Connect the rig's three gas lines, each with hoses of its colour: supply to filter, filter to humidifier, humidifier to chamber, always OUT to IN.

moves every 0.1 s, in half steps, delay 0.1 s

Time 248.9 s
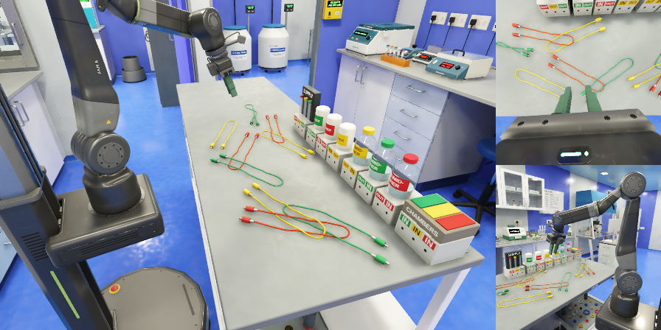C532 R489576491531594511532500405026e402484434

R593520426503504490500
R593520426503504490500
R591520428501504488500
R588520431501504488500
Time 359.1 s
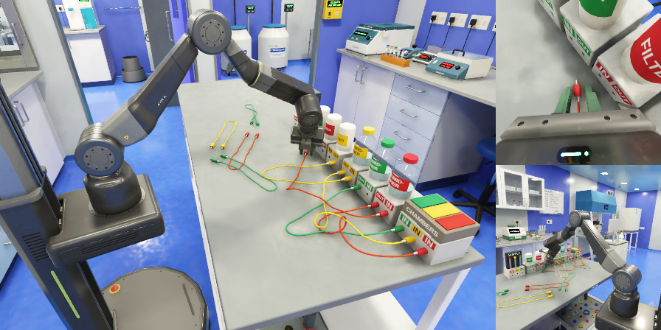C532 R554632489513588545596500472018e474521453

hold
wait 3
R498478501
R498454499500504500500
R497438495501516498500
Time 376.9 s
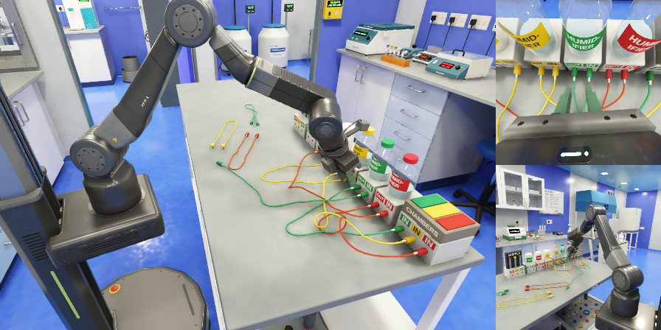C532 R568616421543588520544500410027e468510426

R390498565499438502500
R391498563499438502500
R391498563502440501500
R389498562502440501500
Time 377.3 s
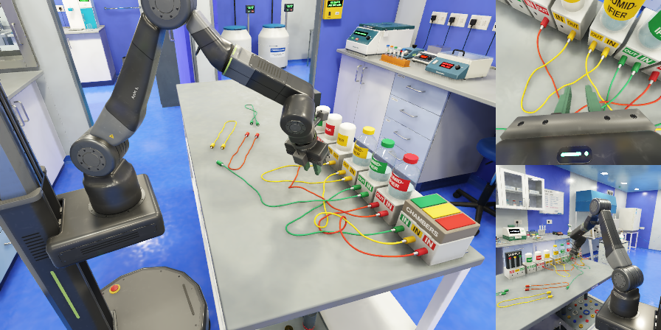C532 R545615435530588536578499438027e458502427

R389500562499438502500
R390500561499438502500
R388498560499438502500
R388498558501438502500
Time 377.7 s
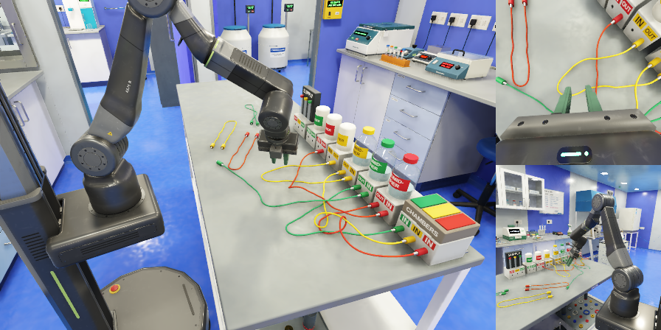C532 R521615448511588546598499479027e449497431

R388500558502440501500
R389500556500440500500
R389500554499440502500
R396502552499442502500
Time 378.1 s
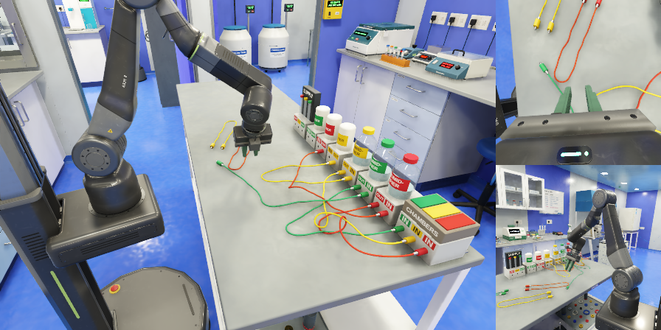C532 R497615460489588546597499524027e441493436

R406506546500446500500
R424512535500458500500
R445520524501470502500
R469520514501484502500
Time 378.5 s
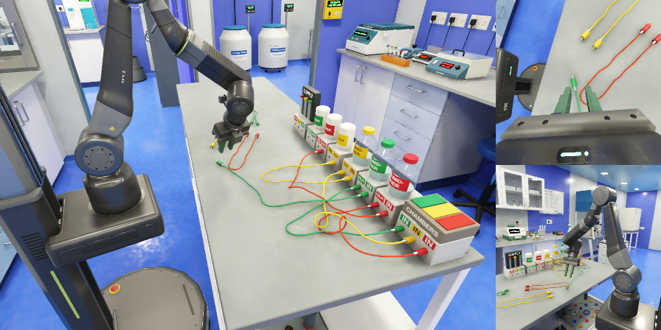C532 R477617470473589538580500559027e435492442

R488518507500494500500
R496510501
R498504499
hold
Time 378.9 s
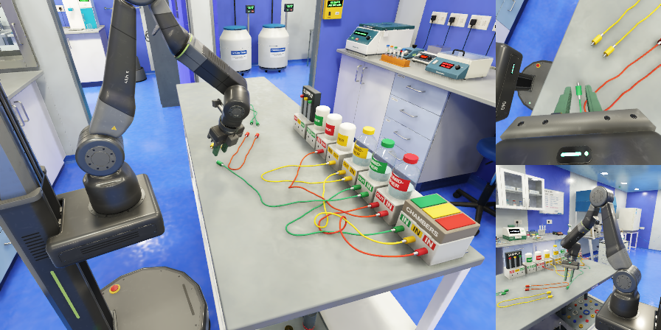C532 R473621472469588535575500566027e437493444

hold
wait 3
R501500498
hold
hold
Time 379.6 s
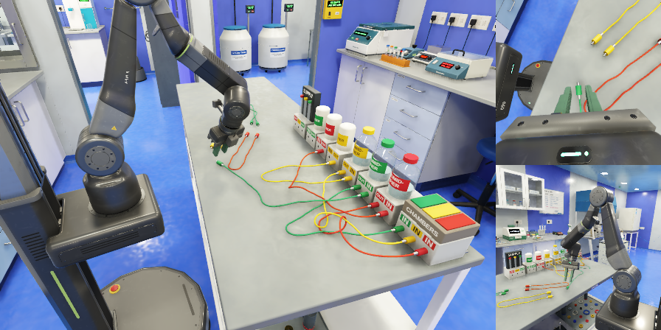C532 R473621472469588536576500565027e437493444

hold
R498514499500498500500
R498528499
R498538501500498500500
R498538501
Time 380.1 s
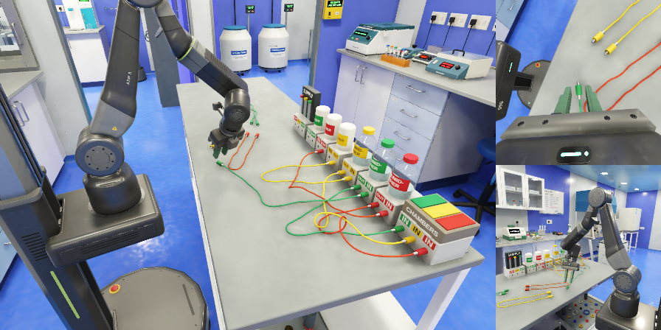C532 R473624472469588535575500566027e440494445

R498532499
R499522498
R498514499
R498506499
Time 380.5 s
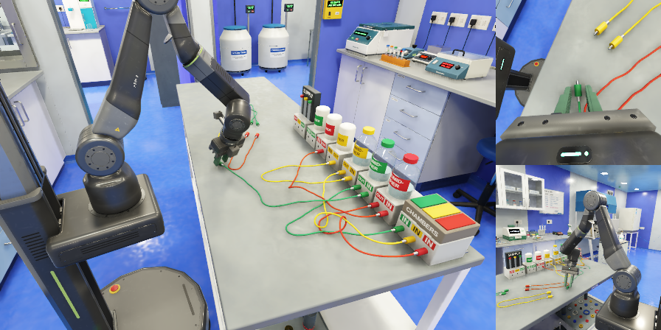C532 R473631472469588535575500567027e446498448

R498502499
hold
R498500499500500500473
hold
R498498499
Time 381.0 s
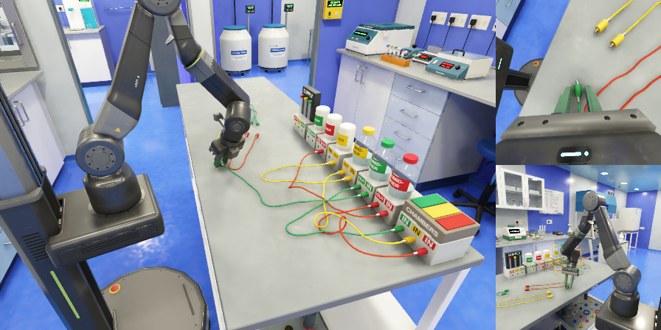C532 R473632472469588535575500567027e447498448

hold
hold
hold
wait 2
R498476499
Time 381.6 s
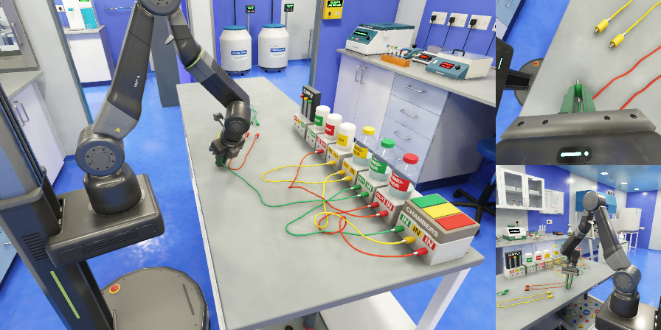C532 R473632472469588535575500567012e447498448

R498450499
R503426503500504500500
R516416509500514500500
R548428522500538500500
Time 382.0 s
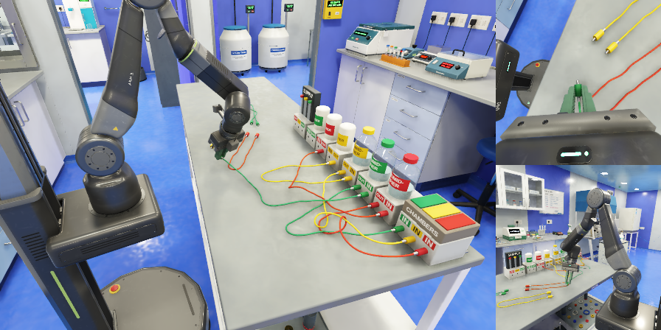C532 R474623473469588536576500565012e439494445

R576450532500562500500
R591474538500572500500
R595490539500574500500
R595498539501574498500
